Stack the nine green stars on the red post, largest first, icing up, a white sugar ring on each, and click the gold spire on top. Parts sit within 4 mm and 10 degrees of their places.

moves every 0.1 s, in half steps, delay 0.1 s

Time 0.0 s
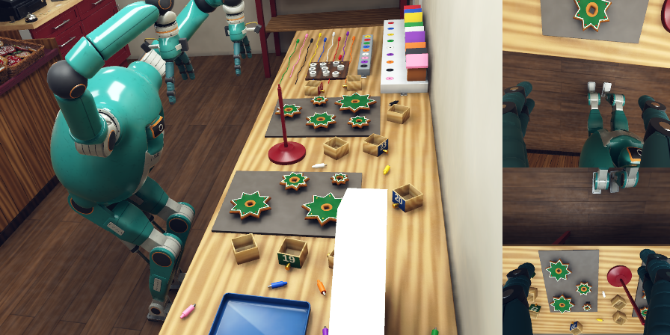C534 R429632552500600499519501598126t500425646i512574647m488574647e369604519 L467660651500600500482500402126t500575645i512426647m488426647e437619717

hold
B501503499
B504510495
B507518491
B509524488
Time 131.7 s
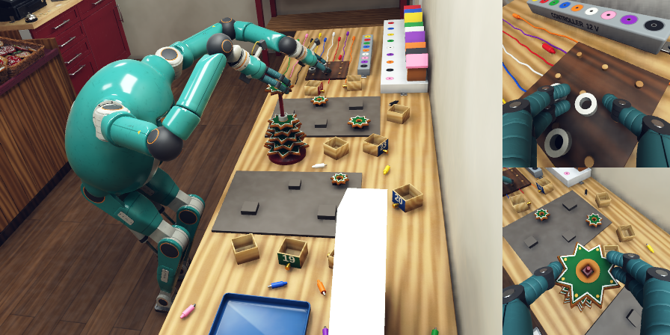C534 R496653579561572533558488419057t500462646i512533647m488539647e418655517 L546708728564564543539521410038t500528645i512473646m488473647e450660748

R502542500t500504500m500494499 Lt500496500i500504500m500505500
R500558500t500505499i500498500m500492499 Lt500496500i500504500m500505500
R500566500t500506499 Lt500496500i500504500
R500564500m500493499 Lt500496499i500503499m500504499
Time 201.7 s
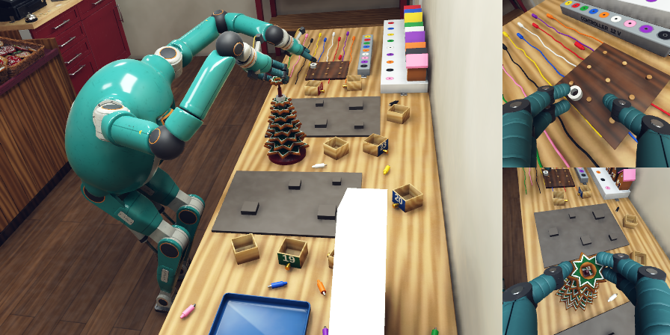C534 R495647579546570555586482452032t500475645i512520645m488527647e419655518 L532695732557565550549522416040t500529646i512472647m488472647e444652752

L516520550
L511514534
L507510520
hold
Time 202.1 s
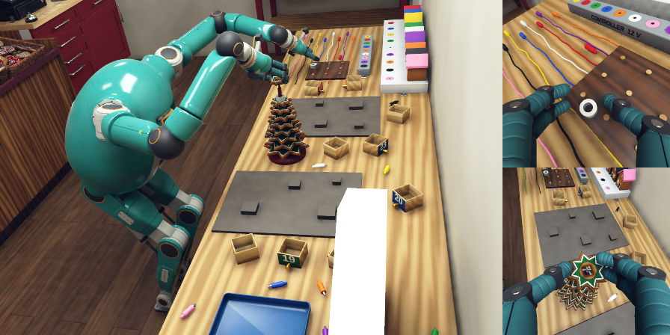C534 R495647579546570555586482452032t500475645i512520645m488527647e419655518 L535699742557564551551522417040t500529646i512472647m488472647e441653754

L500502502
hold
hold
R502502500498500500500 L500504500
R504504502496498500500 L500510500500498500500
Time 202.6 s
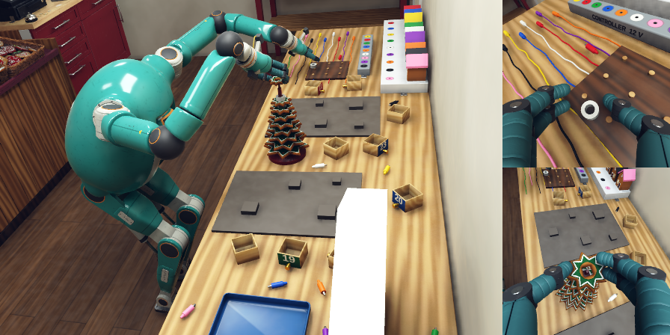C534 R495647579546570555586481452032t500475645i512520645m488527647e419655518 L535700743557564551551522416040t500529646i512472647m488472647e441653754

R504506502496498500500 L502520500
R504512502496500500500 L502526500
R502516502 L500526500
R500516500 L500524500
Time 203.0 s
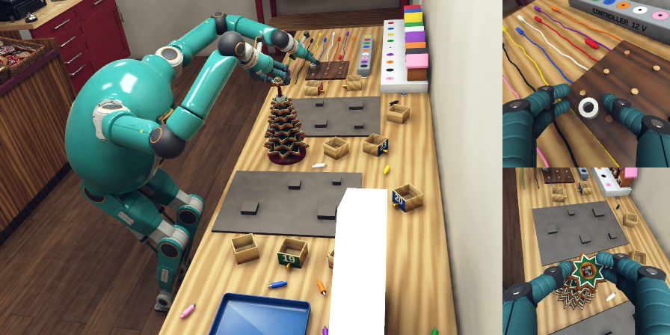C534 R496649579546571553586480453032t500475645i512520645m488527647e420655518 L536704743556564552551522417040t500529646i512472647m488472647e442655754

R500516498 L500518498
R500516500 L500512498
R500512500
R500506500
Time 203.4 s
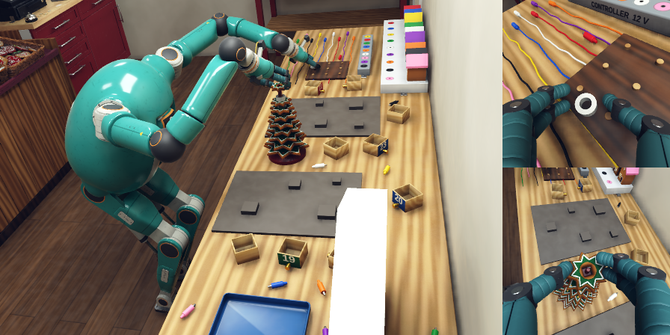C534 R496653579546571553586480453032t500475645i512520645m488527647e419657517 L536708742557564552551521417040t500529646i512472647m488472647e442656754

hold
R500502500
hold
Lt500500499
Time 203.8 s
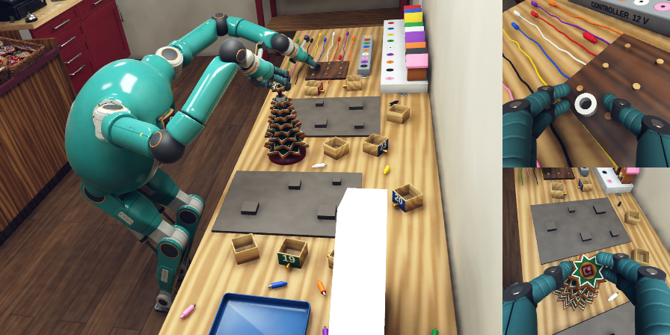C534 R496653579546571553586480453032t500475645i512520645m488527647e419657517 L536708742557564551551521417039t500529646i512472647m488472647e442656754

Lt500495500i500504500m500504500
R500502500 Lt500495500i500505500m500505500
R500506500 Li500505500m500505500
R500510500 L500502502502500500500t500495500i500505500m500505500
R500514500t500506499 Lt500499500i500501500m500501500
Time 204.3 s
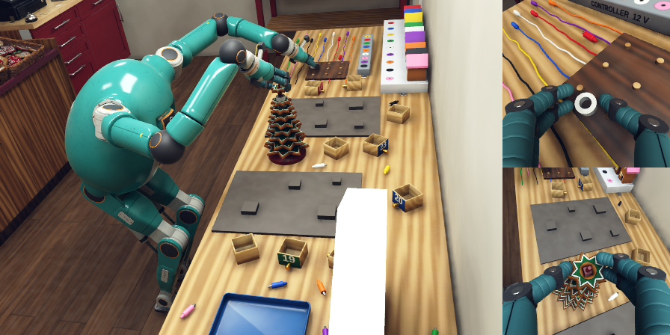C534 R496654579546571553586480453032t500475645i512520645m488527647e419658517 L536708742557564552551522417030t500524645i512477647m488477647e442656754

R502516500 Lt500494499i500504499m500504499
R500516500 L500500500t500488496i500509497m500509497
R500512500 Lt500482493i500514495m500514495
R500508500t500505499i500501501m500492498 Lt500489496i500508498m500511497
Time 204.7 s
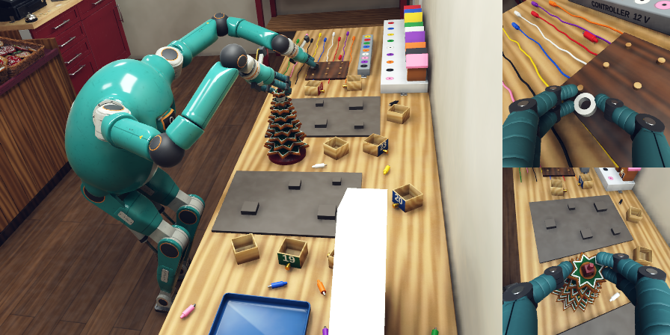C534 R496657579546571553586480453032t500475645i512520645m488527647e418660516 L536708743557564552551522417019t500518644i512484645m488479646e442656754

Rt500504499 Lt500493498m500512497
Rt500503499m500493498 Lt500496499i500499501m500511497
Ri500501500 Lt500498499i500497501m500510497
Rt500503500i500501500m500494499 Lt500499500i500496502m500508498
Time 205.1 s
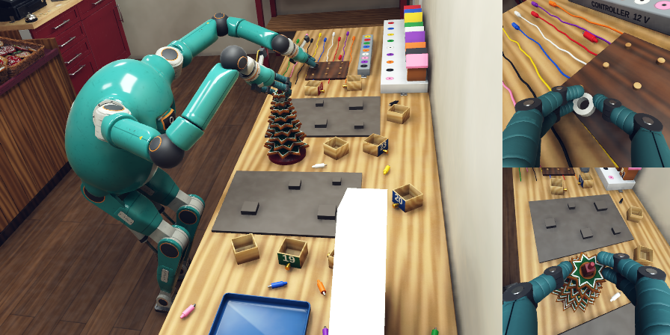C534 R496658579546571553586480453033t500474645i512521646m488527647e418660516 L536708743557564552551522417015t500516644i512489644m488478647e442656754

L500494500t500500501i500496501m500506498
Rt500505499m500493498 L500490500t500499500i500497501m500507498
L500482500m500506499
Rt500503499m500494499 L500474500m500505499e496486500
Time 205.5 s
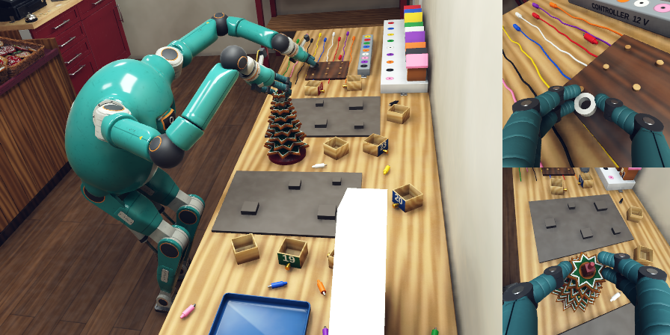C534 R496658579546571553586480453033t500474646i512522646m488526647e418660516 L536707743557564552551522417020t500519645i512485645m488480646e442656754

Ri500501500m500495499 L500472500i500499501e496486500
L500474500e500490498
L500480500t500498500m500504499
Rt500504499m500494499 L500486500t500499500i500499500
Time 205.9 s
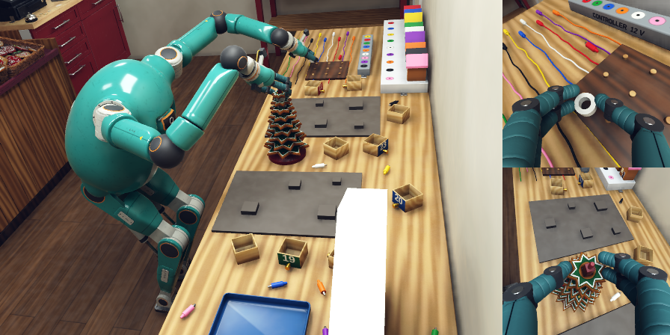C534 R496658579546571553586480453034t500474646i512522646m488527647e418660516 L536701742557564552551522417020t500519645i512484646m488480647e442653754

Rt500505499i500499500m500493499 L500494500
Li500499500m500503499
Rm500493498 Li500499500
Rt500504499m500494498 Lt500499500
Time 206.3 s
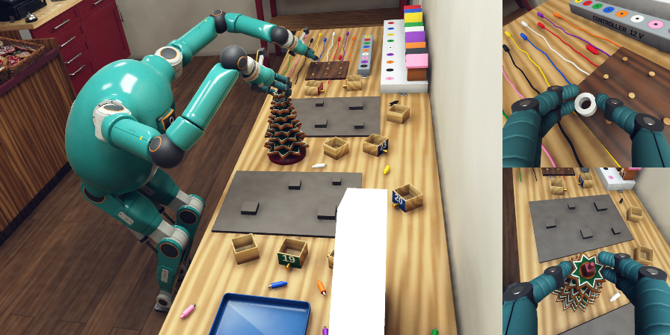C534 R496658579546571553586480453033t500474646i512522646m488527647e418660516 L536699743557564552551522417021t500520645i512483646m488480647e442653754

Rt500502499m500496499 L500498498
Rt500501500m500499500 L498496490500502500500
R500502500t500499500i500501500m500501500 L493492476500506500500
Rt500498500i500503500m500502500 L489484456500512500500i500499500m500502499
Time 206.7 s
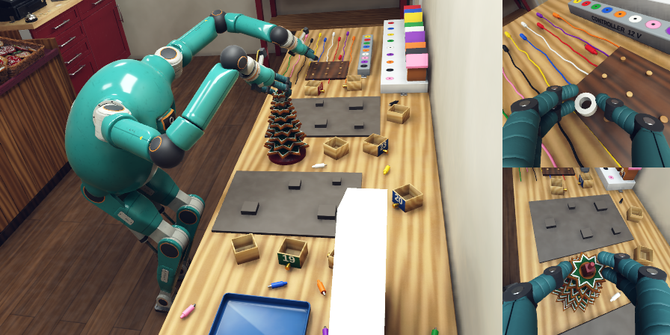C534 R496658579546571553586480453034t500473646i512522646m488527647e418660516 L535699741557564551550522416022t500520646i512483646m488480647e442653754

Rt500497500i500504500m500503500 L484476436500518500500
Rt500496500i500505500m500504500 L480468421500522500500
R500498500t500493500i500509501m500506500 L475466411500524500500t500498499i500501500m500503499
R500494498i500508501 L475464407500526500500t500496499i500502500m500504499
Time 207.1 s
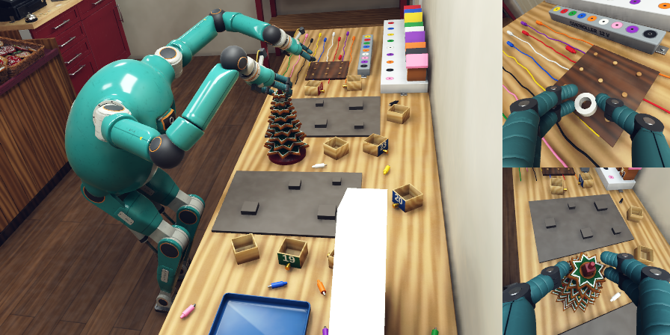C534 R496658579546571553586480453042t500470646i512526646m488531647e418661516 L531693726564564543538522410022t500520646i512482646m488480646e441651754

R498488496 L477466407500526500500
R490482486i500503500 L477466407500524500500t500496499m500505499
R481478475i500502500 L477466405500526502500t500498499m500504499e521488479
R471476459 L475464407500526502500
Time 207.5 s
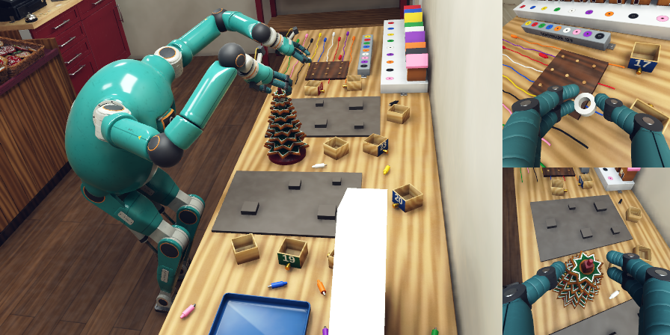C534 R494655577546572553586480453052t500465646i512533647m488535647e418659515 L526685705571564529520522405020t500519645i512484646m488480647e444651751

R464476445 L475464407500524500500t500499499i500499500m500503499
R466478429 L477466407500524500500t500499500
R469478417 L477466407500526500500
R471480409 L477464407500526500500t500497499i500501500m500505499
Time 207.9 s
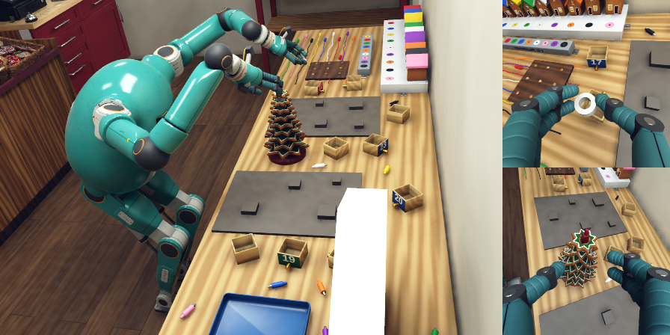C534 R487650564546571553586480453052t500465646i512534647m488535647e410657510 L521678683575564515501523403021t500520645i512483646m488480647e450649745

R473482405 L477464407500526500500
R473482405 L477464409500526500500m500504499
R473482405 L477466407500526500500e529484453
R475482405 L477466407500526500500t500499500i500499500m500503499
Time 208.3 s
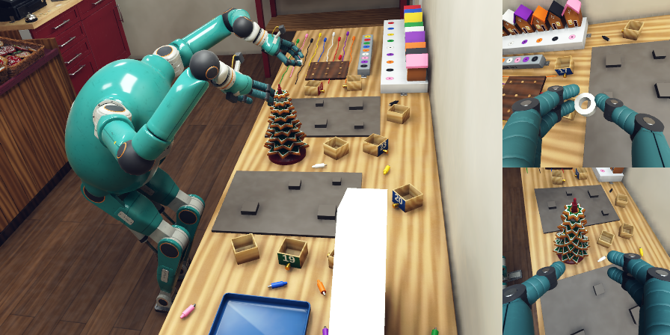C534 R481646543546571553586480453052t500465646i512534647m488535647e401656505 L515670662577564500481523404020t500519645i512484646m488480647e458647736

R473482405 L477466407498526500500
R473484407 L477464407498526500500
R477486417 L477464407500526500500
R484488436 L477464407500526500500
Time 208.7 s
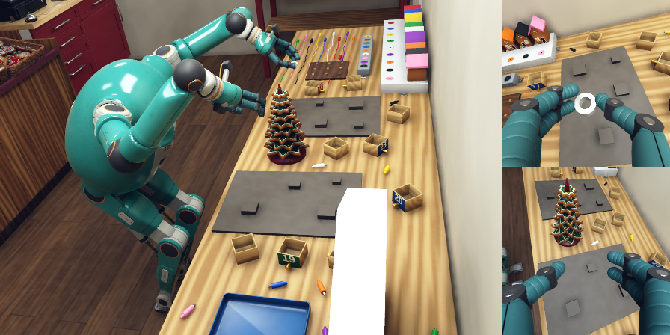C534 R475642522545571553586480453052t500465646i512534647m488535647e396653503 L510662641576564485463522410021t500520646i512483646m488480647e464644724

R489492460 L477466409500526500500
R495498482 L477466409500526500500e512478438
L479464407500526498500
R500500500 L477466407498526498500
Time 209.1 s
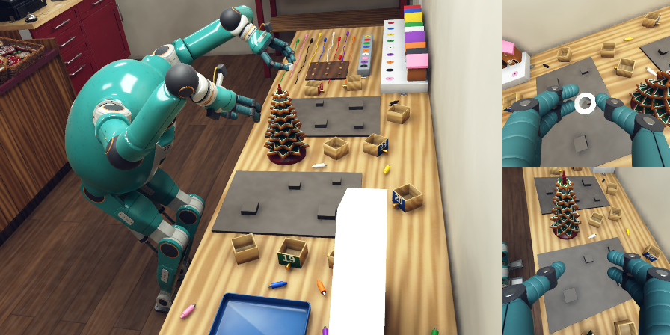C534 R473641514545572553586481453052t500465646i512534647m488535647e395650503 L505654620571564471446523419021t500520646i512483646m488480647e468640710

L477466409498524500500
L479466409500524500500
L479470411500522500500
L479474415500516500500
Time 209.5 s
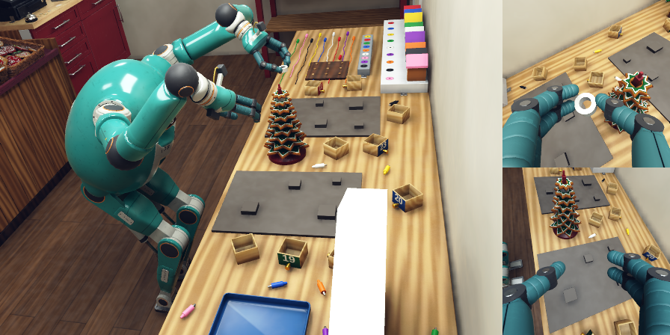C534 R472641514545572553586480453052t500465646i512534647m488535647e396650503 L500646599564564458432523430021t500520646i512483646m488480647e469637695

L480480423500510498500
L484492434498506498500
L488500448
L491508466
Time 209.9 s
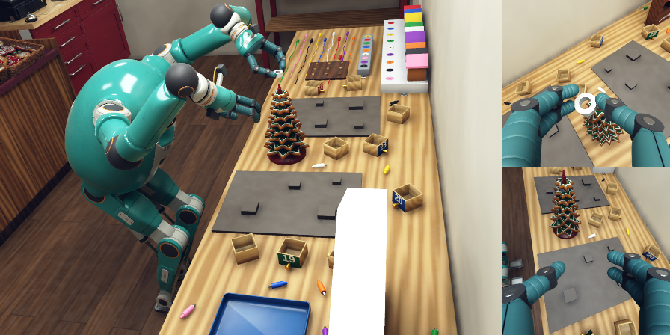C534 R472641514545572553586480453052t500465646i512534647m488535647e396650503 L496643583562563453427523435021t500520646i512483646m488480647e467634680

L493512480
L498510492
L500508498
hold
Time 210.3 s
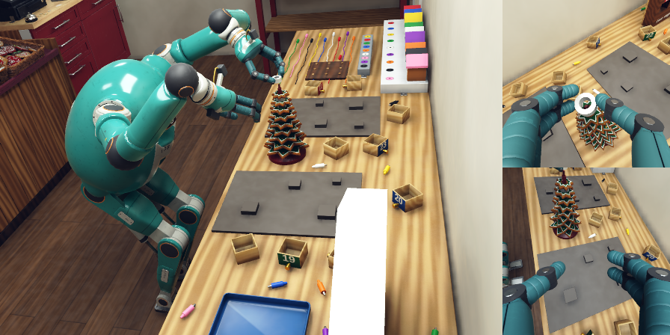C534 R473641514545572553586480453052t500465646i512534647m488535647e396650503 L495645579562563453428523435021t500520646i512483646m488480647e467634676

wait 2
L502502500
L504506500
L504508502
L504512502
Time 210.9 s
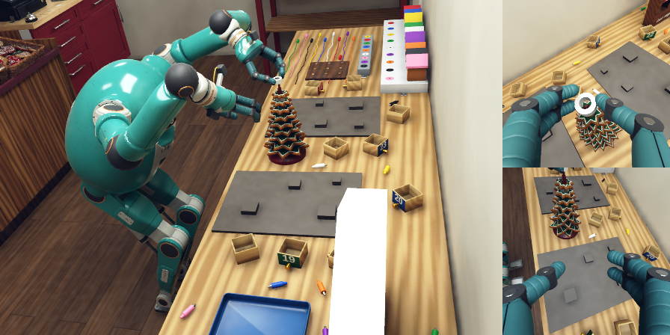C534 R472641514545572553586480453052t500465646i512534647m488535647e396650503 L495646579562563453428523435021t500520646i512483646m488480647e467635676

L502516500
L502516500
L502516500
L500518500
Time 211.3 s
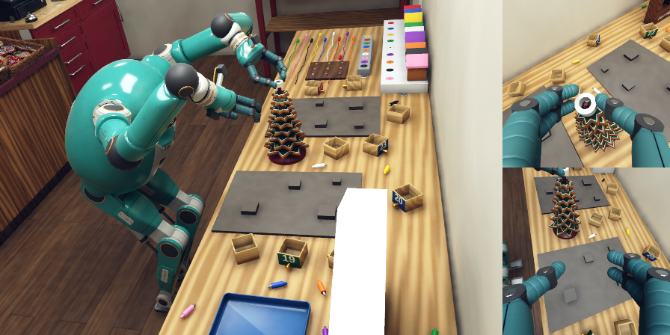C534 R473641514545572553586480453052t500465646i512534647m488535647e396650503 L496649579562563453427523435021t500520646i512483646m488480647e468637677

L500518500
L500516500
L500512500
L500508500
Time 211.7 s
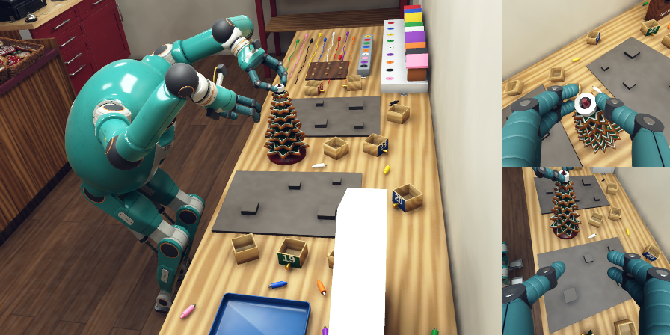C534 R473641514545572553586480453052t500465646i512534647m488535647e396650503 L496653579562563453427523435021t500520646i512483646m488480647e468639677

L500504500
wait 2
L500500500t500499500m500501500
L500502500t500501500m500501500
Lt500502500i500498500m500498500
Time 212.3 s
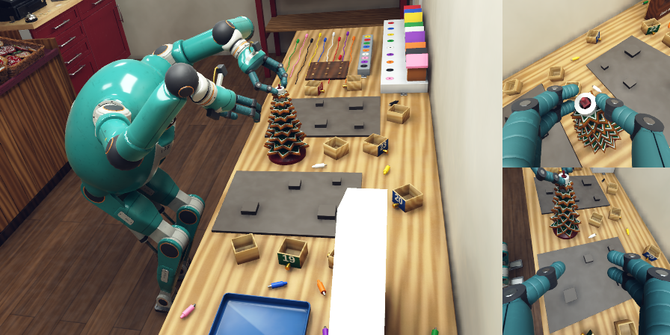C534 R472641514545572553586480453052t500465646i512534647m488535647e396650503 L496654579562563453427523435022t500520646i512483646m488480647e469639677

Lt500503500i500497500m500497500
L500498500t500504500i500495500m500496500
Lt500507500i500491500m500493500
L498494500m500495500
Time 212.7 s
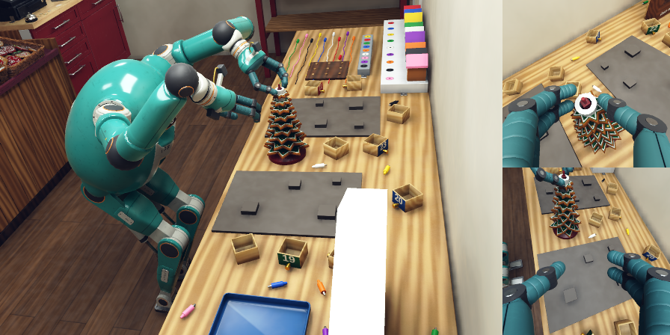C534 R473641514545572553586480453052t500465646i512534647m488535647e396650503 L496654579562563453427523435029t500524646i512479646m488476647e469639677

L496490502
L486482510
L477478521
L469476533
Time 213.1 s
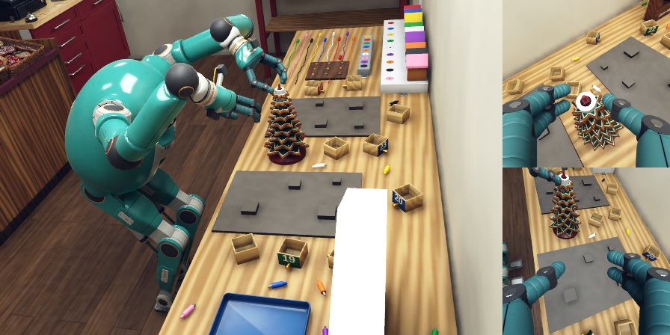C534 R473641514545572553586480453052t500465646i512534647m488535647e396650503 L494651581562563453427523435039t500529646i512473646m488472647e468638678

L465476545
L476478561
L492480574
L505480588
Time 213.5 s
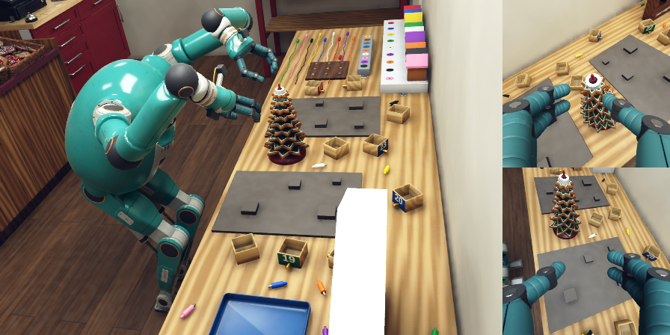C534 R472641514545572553586480453052t500465646i512534647m488535647e396650503 L488646592562563453428523435039t500529646i512473646m488472647e468635686

L513482594
L515482596
L515480596
L515482596e475502591
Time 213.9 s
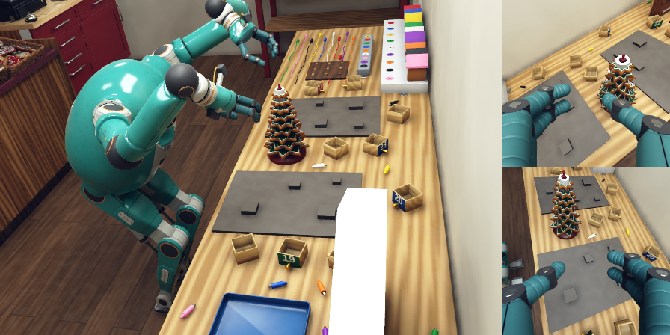C534 R473641514545572553586480453052t500465646i512534647m488535647e395650503 L491642613562563453427523435039t500529646i512473646m488472647e467636705

L515482594
L513482592
L513484586
L510488564
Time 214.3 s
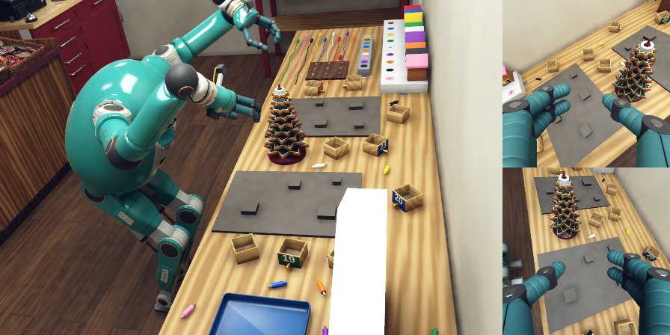C534 R473641514545572553586480453052t500465646i512534647m488535647e396650503 L494638634562563453427523435039t500529646i512473646m488472647e461637724

L507492538
L504496516
L502500504
L500500500
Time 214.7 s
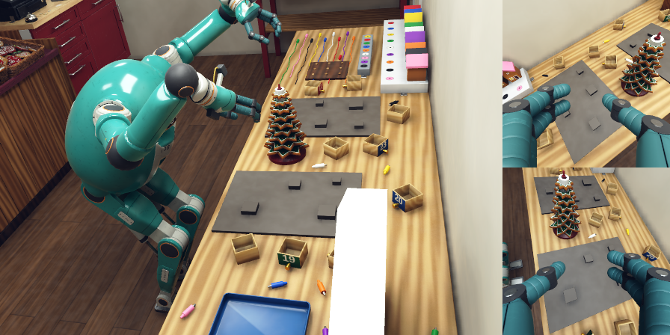C534 R472641514545572553586480453052t500465646i512534647m488535647e396650503 L495637641562563453427523435039t500529646i512473646m488472647e457638732

hold
L500500502
R500504494500504500500 L500502512
R502510486502508500500 L499502526
R501518472504516500500 L498506550
R501524460506524502500 L496510574
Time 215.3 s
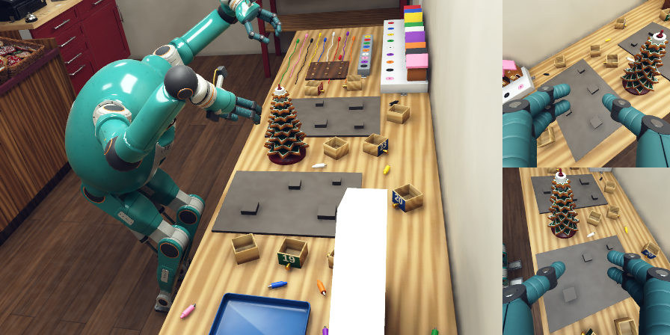C534 R473642513547571552585481450052t500465646i512534647m488535647e394651503 L495637644562563453428523435039t500529646i512473646m488472647e455639735

R501532452508530502500 L495510594e424506580
R500536446510532500500 L495512604e405502585
R500538442510534500500 L495512608
R502538442508534500500 L497514608502502500500
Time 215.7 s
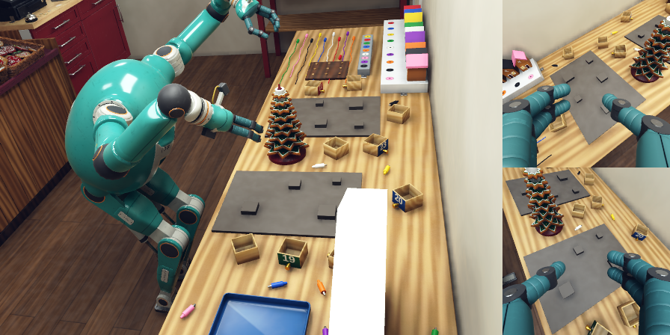C534 R473649502557569545572485432052t500465646i512534647m488535647e385654499 L494639664562563453428523435039t500529646i512473646m488472647e439641752

R502540444508534500500 L497512608
R502538444510534498500e448494494 L495512608e381486536
R502538442510536498500 L495512608
R502538442508536498500 L497512608
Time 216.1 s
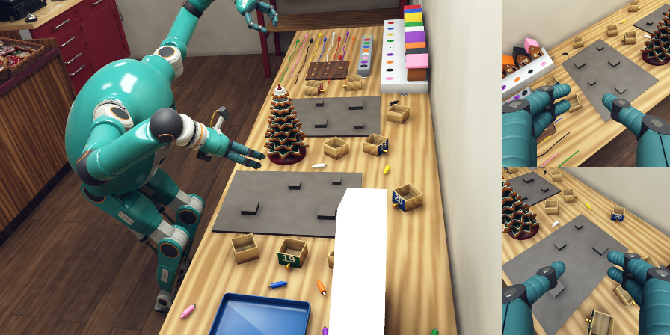C534 R474657490568565534552490415052t500465646i512534647m488535647e375655497 L493642687561563453427523436039t500529646i512473646m488472647e412638764

R502538444508534496500 L497512598
R502538444508534496500 L497510582
R502538442508534496500 L498508556
R504538444506534494500 L499506534
